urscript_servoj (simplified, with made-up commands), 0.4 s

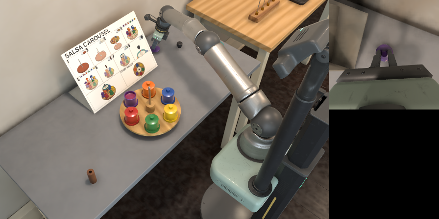R joints 10 65 -17 46 31 60 -54, 783 -175 32, 28 13 -95, 41 -91 0, 19. Torso joints 467. Base. Camera -180 816 1203, 42 -47 -78, -74 -67 0
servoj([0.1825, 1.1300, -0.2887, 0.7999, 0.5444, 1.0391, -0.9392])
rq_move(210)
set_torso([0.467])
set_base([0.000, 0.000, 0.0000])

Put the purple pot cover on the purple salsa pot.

servoj([0.1688, 1.1201, -0.3267, 0.7974, 0.5765, 1.0609, -0.9461])
rq_move(254)
